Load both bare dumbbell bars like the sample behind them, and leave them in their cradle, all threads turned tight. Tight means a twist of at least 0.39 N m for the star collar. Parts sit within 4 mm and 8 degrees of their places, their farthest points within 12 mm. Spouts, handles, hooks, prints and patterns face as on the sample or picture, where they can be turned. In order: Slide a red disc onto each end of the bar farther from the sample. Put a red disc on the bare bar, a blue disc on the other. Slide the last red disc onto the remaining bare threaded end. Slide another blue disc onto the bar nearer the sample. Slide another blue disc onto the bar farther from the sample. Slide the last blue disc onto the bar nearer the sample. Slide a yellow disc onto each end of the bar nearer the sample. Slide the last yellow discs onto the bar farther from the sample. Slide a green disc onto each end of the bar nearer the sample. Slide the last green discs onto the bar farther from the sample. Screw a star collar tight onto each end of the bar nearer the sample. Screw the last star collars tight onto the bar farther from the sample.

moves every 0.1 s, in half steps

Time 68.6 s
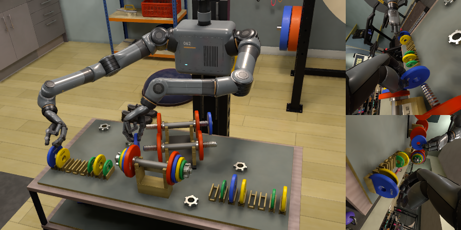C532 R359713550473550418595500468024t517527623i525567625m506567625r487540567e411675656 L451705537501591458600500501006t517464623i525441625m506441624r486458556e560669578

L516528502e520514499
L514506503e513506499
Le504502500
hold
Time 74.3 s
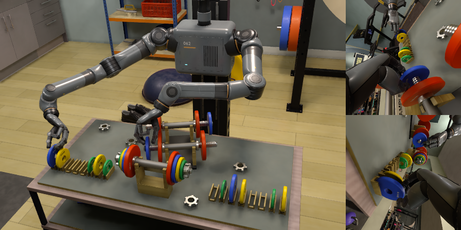C532 R359719551472550418595500468024t517527623i525567625m506567625r487540567e411677656 L462707537500591458600501501021t517472624i525434625m506434624r487460566e573673577

hold
hold
R502500501 Lt500503500
hold
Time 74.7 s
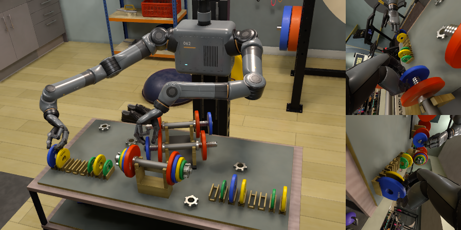C532 R359719551472550418595500468024t517527623i525567625m506567625r487540567e411677656 L462707537500591458600501501022t516472623i525434625m506434624r487460566e573673577

Rt500504500i500496500m500495500
R503500499t500505500i500495500
R504502500i500495500m500495500
Rt500504500i500495500m500501500
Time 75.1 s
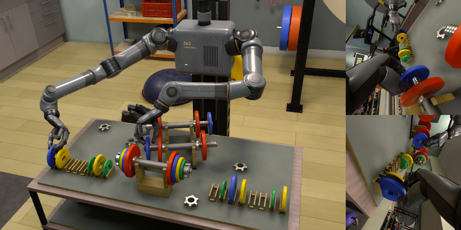C532 R360720551473550418595500468014t517531623i525562625m506562625r487540567e412678656 L463707537500591458600501501022t517472623i525434625m506434624r487460566e573673577

Rt500504500i500495500m500502500
Rt500504500i500499500
Rt500502500i500501500
Rt501511497i499493498m500493498r500500499
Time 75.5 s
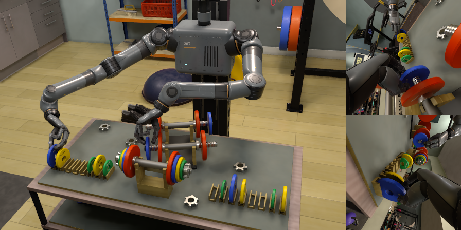C532 R360720551472550418595500468012t517534624i525561625m506564625r487540567e411678656 L463707537500591458600501501022t517472623i525434625m506434624r487460566e573673577

Rt503524490i499484494m500486494r500500497
Rt505535481i498477490m500481491
Rt505535481m500484491r500500497
Rt505535481i498477490m500483492r500500497 Lt501503501
R500496500r500500497 Lt501505501i500498500m500498500
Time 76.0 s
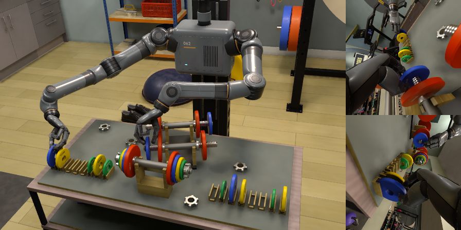C532 R360720551473550418595500468006t517537623i525560625m506560624r487540563e412678656 L462707537500591458600501501022t517473623i525434625m506434624r487460566e573673577

R500486500r500500497 L502490501t501506501m500497500
R502472501 L504476501i500498500
R505446504500500500500m500483491r500501497 L506456500
R512420513e477478543 L511444498t499504500
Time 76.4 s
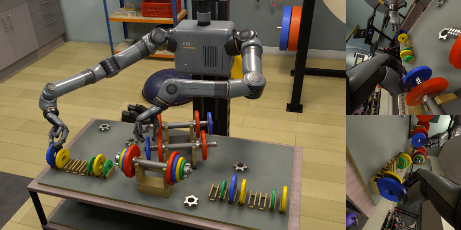C532 R360715551473551418595500468006t517537623i525560625m506560624r487541559e410677658 L463702537500591458600501501029t518477624i525432625m506431624r487460566e573671576

R529406530505500498500 L535456486497504501500t499499499
R550410544512500496500r500501498 L566484472497508501500t499497499e558488494
R567420549515498495500 L586504458498510499500
R579430547517498496500 L594510450498510499500t500498500
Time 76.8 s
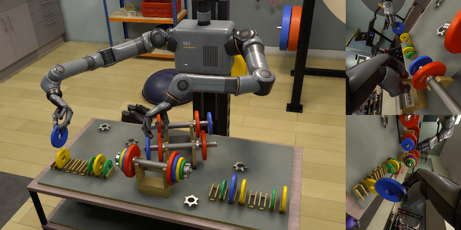C532 R368697559474557422595500468006t517537623i525560625m506560624r487542557e405670676 L474697531498590456600501496028t517476623i525432625m506431624r487460566e584668575

R591454541517500494500 L596512451497510501500
R601476532517500494500 L596510451497512501500
R606500525517498494500e498460540 L596512451498512499500
R604512518515498495500e499462530 L596512451498510499500
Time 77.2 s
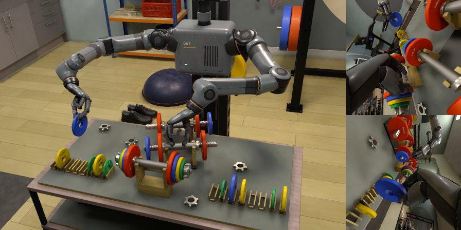C532 R390692567476568431595500468006t517537623i525560625m506560624r486542556e404660689 L495700520493589455599501487027t517475624i525432625m506431624r487460566e600668578

R601520515515498495500e500468522 L594512450498510499500
R595518514513500494500e502474511 L593512447498510499500
R572514512510500495500e500480506 L591514447498510499500
R548508508 L590516444496512500500
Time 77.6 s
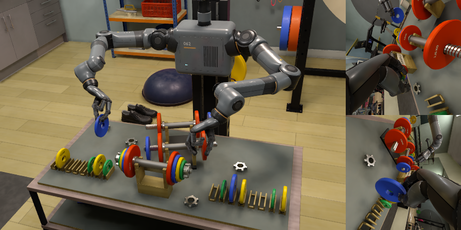C532 R410697569479576438595500468006t517537623i525560625m506560624r486542556e404654692 L515703508490588454598501480027t517475624i525432625m506431624r487460566e610667581

R522500504503498499500 L588518441496512500500
R507496503 L586518443498510499500
L581520443498510499500e494496498
L574520445496512499500
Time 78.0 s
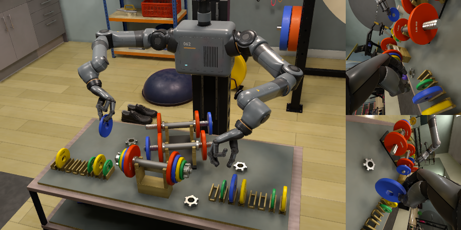C532 R412698570480576439595500469006t517537623i525560625m506560624r486542556e404653692 L534707495485587453596501471027t517475624i525432625m506431624r487460566e611667582

L551520455
L526522471
L508512486
hold
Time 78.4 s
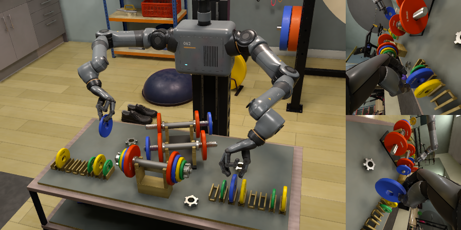C532 R412698570480576439595500469006t517537623i525560625m506560624r486542556e404653692 L541712488484587453595500468027t517475624i525432625m506431624r487460566e607668580

hold
hold
R502496501 L502500501
hold
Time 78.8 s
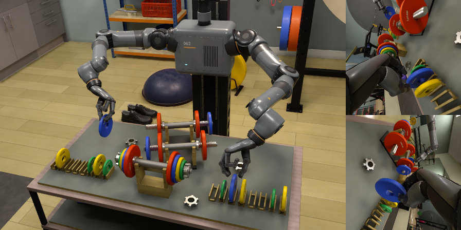C532 R412698570480576439595500469006t517537623i525560625m506560624r486542556e404653692 L541712488484587453595500468027t517475624i525432625m506431624r487460566e607668580

Re500496500 Le498494499
hold
R501496503e500486500 L501500503e497488501
Re500482500 Le496486500
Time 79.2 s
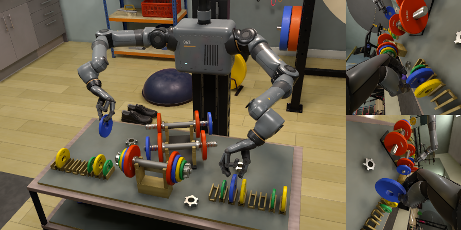C532 R412698570480577439595500469006t517537623i525560625m506560624r486542556e404652692 L541712488485587453595500468027t517475624i525432625m506431624r487460566e606666580

Rt506534482i498476489r500501500e500482500 Le496482500
Re500484500 L502502501e496482500
Re501480498 Le493478502
Re501478498 Le491476501
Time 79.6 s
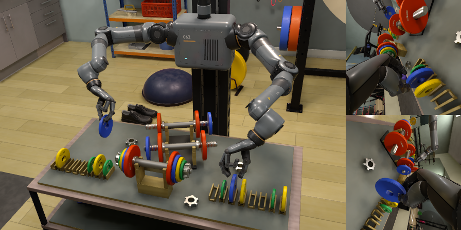C532 R412698570480577439595500469006t517537623i525560625m506560624r486543556e404649692 L541712488485587453595500468027t517475624i525432625m506431624r487460566e605662581

Re501478498 Le491474501
Re501478498 Le489476500
Re501478498 Le487476501
Re503478497 Le487474501
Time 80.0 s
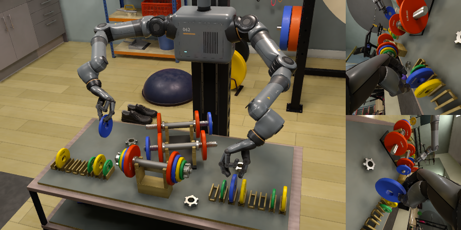C532 R412698570480577439595500469006t517537623i525560625m506560624r486543556e404644691 L541712488484587453595500468027t517475624i525432625m506431624r487460566e603656581

R502494501500502500500e503476497 Le485472501
Re503476497 Le483472500
Re503480497 Le483472500
Re503482497 Le485476499
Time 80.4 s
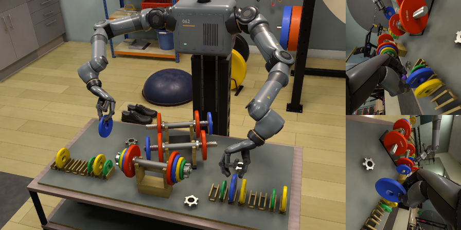C532 R412698570480577439595500468006t517537623i525560625m506560624r486543556e405640690 L541712488484587453595500468027t517475624i525432625m506431624r487460566e599650581

R501494503e501484496 Le487480500
Re501486498 L502498501e487482500
Re501488498 L502496501e487484500
Le492490499
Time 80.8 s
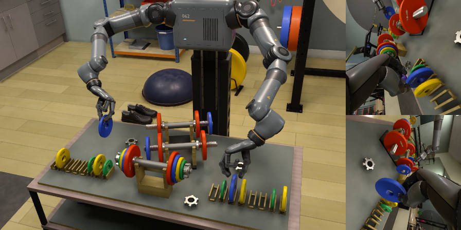C532 R412698570480577439595500468006t517537623i525560625m506560624r486543556e406637689 L541712488484587453595500468027t517475624i525432625m506431624r487460566e596646581

hold
hold
hold
hold
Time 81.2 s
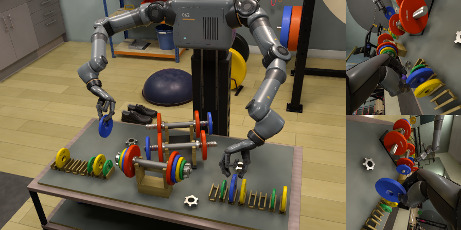C532 R412698570479577439595500468006t517537623i525560625m506560624r486543556e406637689 L541712488485587453595500468027t517475624i525432625m506431624r487460566e596646581

L503502503492502503500
L502510505485502505500
L504518506488500504500
L502520505
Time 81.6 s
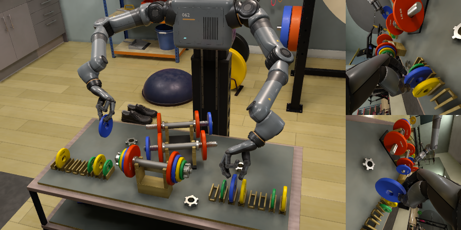C532 R412698570479577439595500468006t517537623i525560625m506560624r486543556e406637689 L541715488482582446595500468027t517475624i525432625m506431624r487460566e599649583

L501518503497500501500
L500514500
L500506500
hold
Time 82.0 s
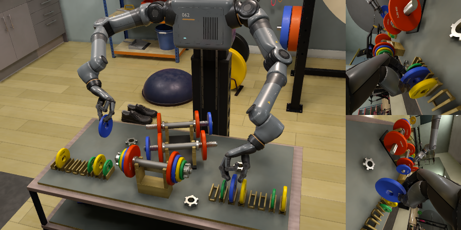C532 R412698570480577439595500468006t517537623i525560625m506560624r486543556e406637689 L541717488482582446595500468026t517474624i525432625m506431624r487460566e598650584

hold
hold
L502500501t500496500i500504500m500505500
L502502501
Lt500496500i500505500m500505500
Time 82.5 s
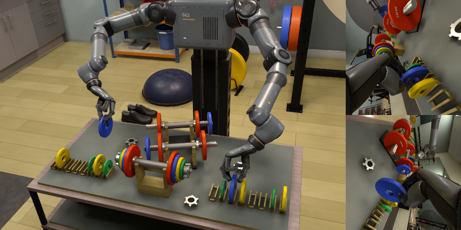C532 R412698570479577439595500468006t517537623i525560625m506560624r486543556e406637689 L541718488482582446595500468019t517471624i525435625m506435624r487460566e598650584

Lt500496500i500505500m500505500
Lt500496500i500505500m500505500
Lt500496500i500505500m500505500
Lt500496500i500505500m500505500
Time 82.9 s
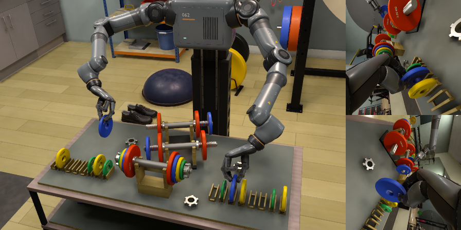C532 R412698570479577439595500468006t517537623i525560625m506560624r486543556e406637689 L541718488482582446595500468011t517468624i525440625m506441625r487460566e598650584

Lt501494498i500503499m500503499
Lt502479492i499510496m500509495r500499498
Lt504466483i499517492m500515491r500500497
Lt505463481i498519491m500517490r500500497
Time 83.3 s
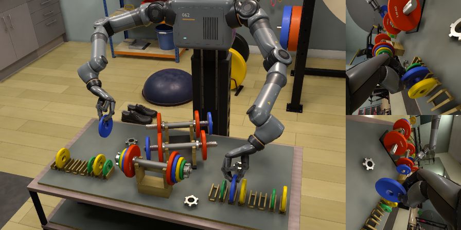C532 R412698570479577439595500468006t517537623i525560625m506560624r486543556e406637689 L541718488482582446595500468007t516465623i525441624m506442624r487460564e598650584

Rt504534482i498475488m500484492 Li498520491m500518490r500500497
R503494503 L501496503r500500497
R515498506498496499500 L501484503t506464481r500500497
R529502509496490500500 L503468503r500500497
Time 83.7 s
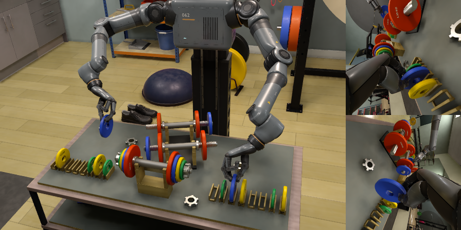C532 R414699570481576438595499470006t517537623i525559625m506560624r486543556e406637690 L541717488482582446595500468006t517464623i525441624m506442624r487460560e599650584

R554510516491484501500 L505446515499496502500e551482511
R577516523489478502500 L509438538497492501500r500499498
R592522528487474501500e510522514 L519450575498488499500
R595522527484472503500e510524512 L523474603500482500500
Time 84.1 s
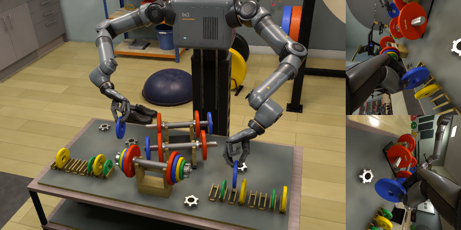C532 R431704573491570429599499487006t516537623i525559625m506560624r486543556e407641693 L544707499487582444597499475006t517464623i525441624m506442624r487459558e615647589

R591522526486472503500 L519490614499480502500r500499499
R580520521489476502500 L512494616499480502500
R559512514492484499500 L501492616499482502500
R539504510 L490492616501482503500
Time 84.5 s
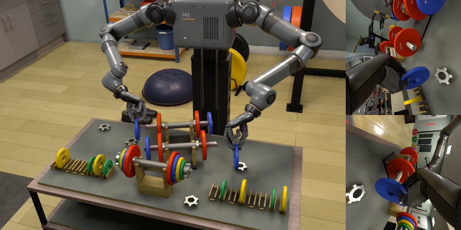C532 R447708576502564423600499502006t516537623i525559625m506560624r486543556e410648694 L547707524495582443600500490006t517464623i525441624m506442624r487458557e634642604

R519496507 L474492610499482502500e526548567
R507496505 L464494595500482500500
L464492561499488502500
L469492531497494501500
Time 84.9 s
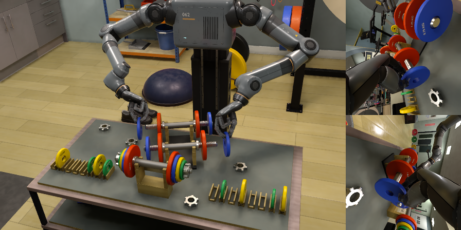C532 R449708577502564423600499502006t516537623i525559625m506560624r486543556e410648694 L540706541500582443600500501006t517464623i525441624m506442624r487458557e637653616

L482496513
hold
hold
hold
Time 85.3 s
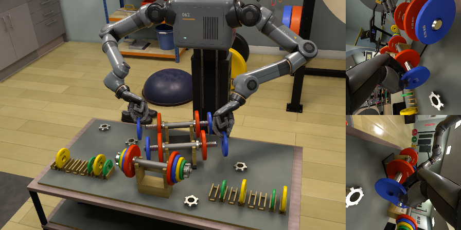C532 R449708577502564424600499502006t516537623i525559625m506560624r486543556e410648694 L539707541501582443600500502006t517464623i525441624m506442624r487458557e636656617

R507492509 L492492503500502500500
R515490512499498497500 L482492504501504498500
R519492512 L475494503
R523494507501498498500 L475494503
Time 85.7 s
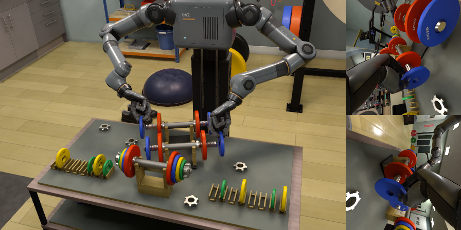C532 R452708578504564423600498503006t516537623i525559625m506560624r486543556e410648695 L535706541500582443600499500006t517464623i525441624m506442624r487458557e634657615

R528494504t506534483 L477494504
R531494503 L478494502
R528496504 L478494502
R525496503e498496493 L478494502
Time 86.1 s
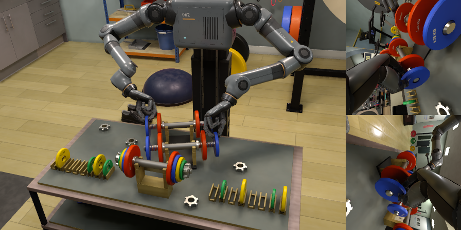C532 R458708578504565424600498504006t517537623i525559625m506559624r486543556e410648694 L530706541500582443600499500006t517464623i525441624m506442624r487458557e630660613

R516496504e498496495 L486496503
Re498496499 L494496504
hold
hold
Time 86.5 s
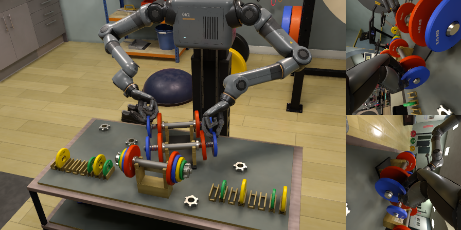C532 R459708578504564424600497504006t517536623i525559625m506559624r486543556e410647693 L529706541500582443600500500006t517464623i525441624m506442624r487458557e629661612

R501500503t504527488i498481492m500488494 L501502503t504472488i499516494m500514493
R501502503t501510497i499493498m500496498 Lt501490497i500506498m500505498
Rt500499500i500501500m500501500 L499500502t500501500i500499500m500499500
Rt500499500i500501500m500501500 Lt500501500i500499500m500499500
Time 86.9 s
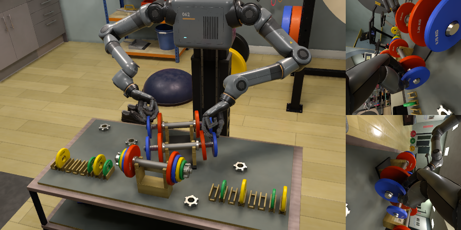C532 R459708578505564424600497504010t517534623i525560625m506560624r486543556e410648693 L528706541500582443600500500010t517467623i525440625m506441625r487458557e629661612

Rt500499500i500502500m500502500 Lt500501500i500498500m500498500
Rt500499500i500502500m500502500 Lt500501500i500498500m500497500
Rt500495500i501505500m500506500r500499502 Lt500505500i501495500m500494500r500501501
Rt500493499m500508500r500499505 Lt500506500m500493500r500501505
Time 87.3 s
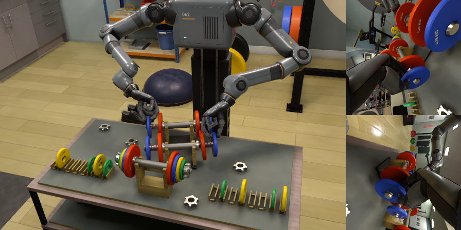C532 R459708578504564424600497504017t517530624i525564625m506563624r486543558e410648693 L528706541500582443600500500016t517470623i525436625m506438624r487458558e628661612

R500500500t500495500m500509501r500499505 Lt500504500m500492500r500501505
Rt500498500m500508501r500499505 Lr500501506
Rm500507501r500499505 Lm500495500r500501505
Rr500499504 Lm500496501
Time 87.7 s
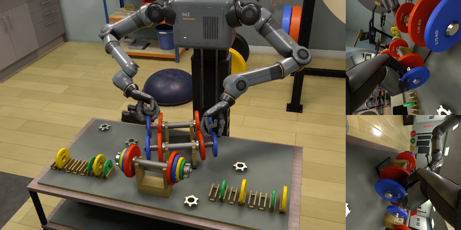C532 R459708578504564424600497504024t517527623i525566625m506569624r487541564e410648693 L528707541500582443600500500023t517473623i525434625m506433624r487460565e629661612

Ri500500499r500499503 Lm500497501r500500502
hold
Rm500503501 L500500500m500499501
Rm500502501
